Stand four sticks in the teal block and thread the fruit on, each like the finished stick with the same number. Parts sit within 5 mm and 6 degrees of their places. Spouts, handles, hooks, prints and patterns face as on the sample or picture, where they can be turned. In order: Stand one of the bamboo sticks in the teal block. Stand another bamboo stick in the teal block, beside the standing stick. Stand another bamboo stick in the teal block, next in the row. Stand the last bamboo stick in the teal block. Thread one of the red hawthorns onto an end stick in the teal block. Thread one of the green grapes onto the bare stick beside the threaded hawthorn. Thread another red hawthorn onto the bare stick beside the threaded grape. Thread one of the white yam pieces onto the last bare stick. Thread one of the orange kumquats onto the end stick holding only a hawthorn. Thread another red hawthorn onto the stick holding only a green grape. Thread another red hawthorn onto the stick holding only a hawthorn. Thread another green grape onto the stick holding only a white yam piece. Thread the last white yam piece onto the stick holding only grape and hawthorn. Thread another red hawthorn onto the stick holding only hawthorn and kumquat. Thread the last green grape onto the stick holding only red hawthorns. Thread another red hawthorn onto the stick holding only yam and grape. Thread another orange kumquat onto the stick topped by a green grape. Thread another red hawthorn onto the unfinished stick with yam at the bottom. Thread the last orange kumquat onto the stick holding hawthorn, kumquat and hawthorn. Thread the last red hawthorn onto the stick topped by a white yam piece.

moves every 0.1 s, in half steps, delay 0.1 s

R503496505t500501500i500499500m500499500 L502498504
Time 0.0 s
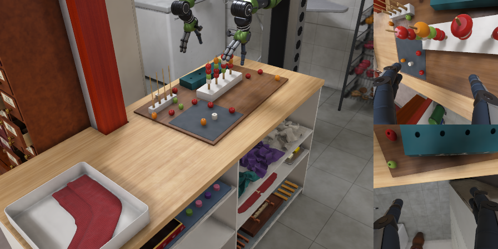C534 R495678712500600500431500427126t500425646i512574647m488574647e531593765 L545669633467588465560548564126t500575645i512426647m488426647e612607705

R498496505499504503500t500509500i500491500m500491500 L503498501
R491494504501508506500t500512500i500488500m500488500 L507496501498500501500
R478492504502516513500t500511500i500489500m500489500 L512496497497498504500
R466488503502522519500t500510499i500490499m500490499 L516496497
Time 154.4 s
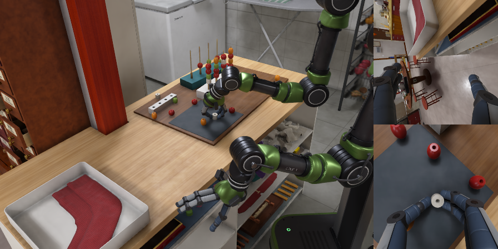C534 R516707573503592538598491516015t500485644i512517646m488517646e616675559 L495690415422560480558580515126t500575645i512426647m488426647e606673444

R501478501t500519492i500484494
R496462510
R486448528
R474436553
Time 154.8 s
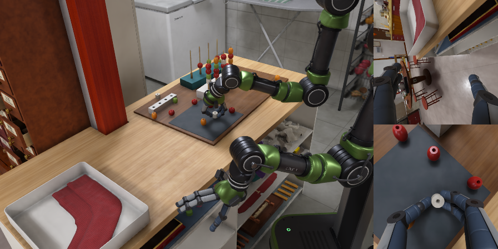C534 R516704574503592538598491516015t500485644i512517646m488517646e615675559 L495690415422560480558580515126t500575645i512426647m488426647e606673444

R464426574
R459418591
R459412602501500501500
R459412608
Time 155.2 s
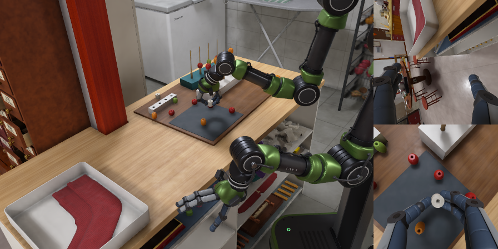C534 R511693584503593538598491516015t500485644i512517646m488517646e606673560 L495690415422560480558580515126t500575645i512426647m488426647e606673444

R462414611
R463418612
R465422616
R465426619
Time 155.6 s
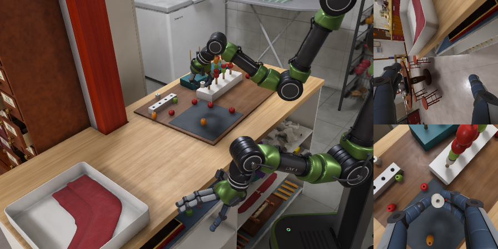C534 R504679602502592538598491516015t500485644i512517646m488517646e592669566 L495690415422560480558580515126t500575645i512426647m488426647e606673444

R465430622
R465432622
R465434622
R467436622
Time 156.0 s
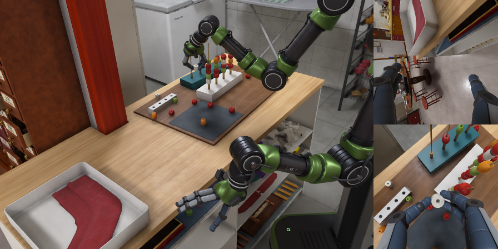C534 R497666625502592538598491516015t500485644i512517646m488517646e577660580 L495690415422560480558580515126t500575645i512426647m488426647e606673444

R470440619
R477448606
R483460586
R491472558
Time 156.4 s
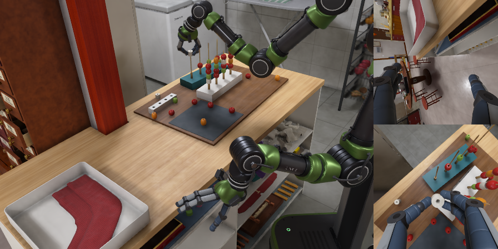C534 R491657644502592538598491516015t500485644i512517646m488517646e569651591 L495690415422560480558580515126t500575645i512426647m488426647e606673444

R496484530
hold
hold
hold
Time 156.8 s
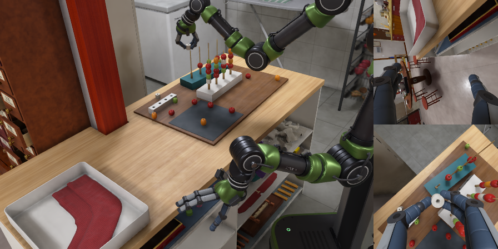C534 R490654650502592538598491516015t500485644i512517646m488517646e568649593 L495690416422560480558580515126t500575645i512426647m488426647e606673444

hold
hold
R503498497t500518492m500483493
R501498496
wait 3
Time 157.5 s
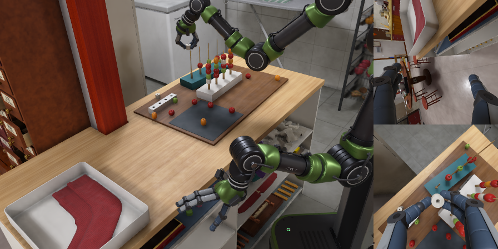C534 R490654650502592538598491516015t500485644i512517646m488517646e568649593 L495690415422560480558580515126t500575645i512426647m488426647e606673444

R504498510
R507500521497498500500
R510504535496500499500
R510506544494500497500
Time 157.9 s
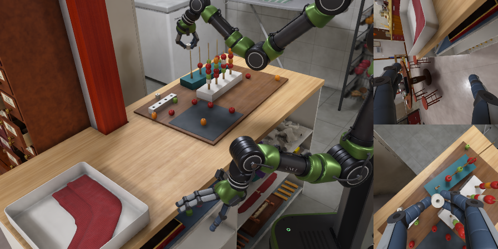C534 R491654653502593537598491516015t500485644i512517646m488517646e568648595 L495690415422560480558580515126t500575645i512426647m488426647e606673444

R509510539
R507512532
R506516517499500499500
R504516507
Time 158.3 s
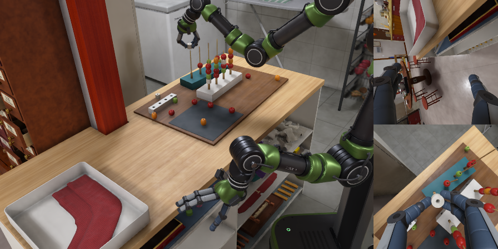C534 R492657658503593536598490516015t500485644i512517646m488517646e568646598 L495690416422560480558580515126t500575645i512426647m488426647e606673444

R503516500
R501518499
R501520499
R501522499
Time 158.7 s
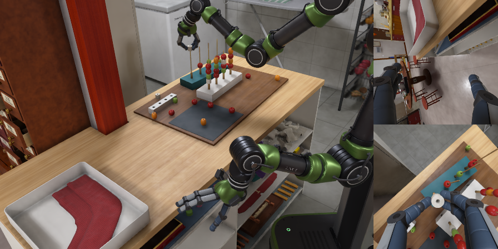C534 R492660659504593535598490516015t500485644i512517646m488517646e569647598 L495690415422560480558580515126t500575645i512426647m488426647e606673444

R503520497
R503520497
Rt500517493i500484493
hold
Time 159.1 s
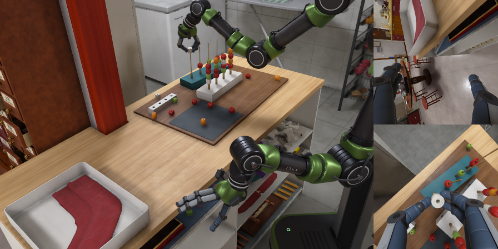C534 R492663659504593535598490516015t500485644i512516646m488517646e570648597 L495690415422560480558580515126t500575645i512426647m488426647e606673444

hold
R503504500
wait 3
R501504499
R501510499
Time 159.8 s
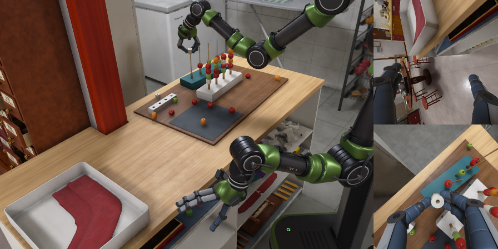C534 R492663659504593535598490516015t500485644i512516645m488517646e570648597 L495690415422560480558580515126t500575645i512426647m488426647e606673444

R501516499
R503524500
R503530500
R504536499
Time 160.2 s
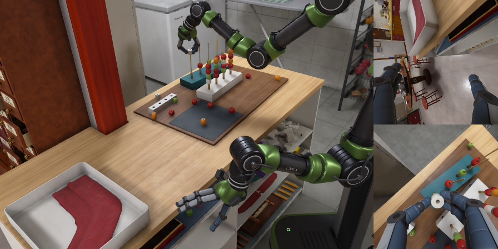C534 R492665659504593536598490516014t500485644i512516645m488517646e570649597 L495690415422560480558580515126t500575645i512426647m488426647e606673444

R504542499
R501550499
R501556499
R501562499
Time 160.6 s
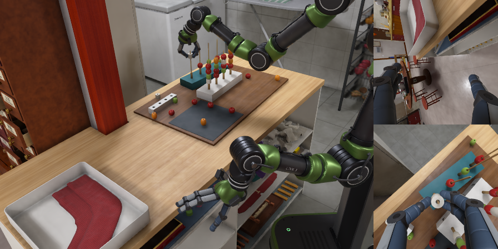C534 R492671659504593536598490516014t500485644i512516645m488517646e572651595 L495690415422560480558580515126t500575645i512426647m488426647e606673444

R504564499
R504564499
R503562500
R503562500
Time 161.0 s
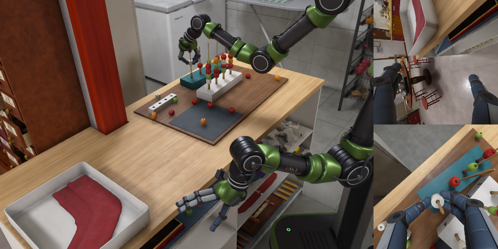C534 R492680659504593536598490516014t500485644i512516645m488517646e574653594 L495690415422560480558580515126t500575645i512426647m488426647e606673444

R504558499
R504546499
R503536497
hold
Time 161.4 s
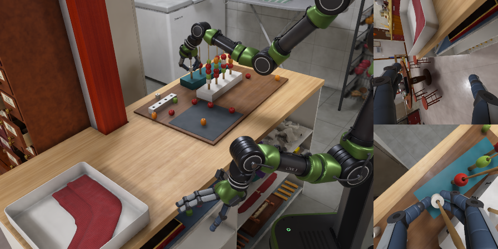C534 R492688659504593536598490516014t500485644i512516645m488517646e576655593 L495690415422560480558580515126t500575645i512426647m488426647e606673444

hold
hold
hold
R503506500t500513495i500488496m500487495
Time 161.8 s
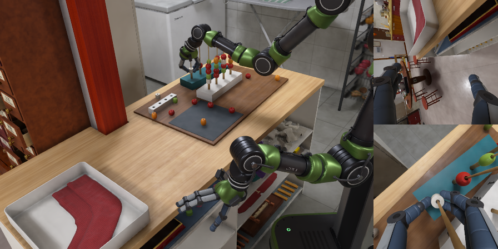C534 R492690659503593536598490516014t500485644i512516645m488516646e576655593 L495690415422560480558580515126t500575645i512426647m488426647e606673444

R503502500t500504499i500496499m500495499
R503500500t500499500i500501500m500501500
R504496499t500498500i500502500m500502500
R511486494t500497500i500503500m500503500
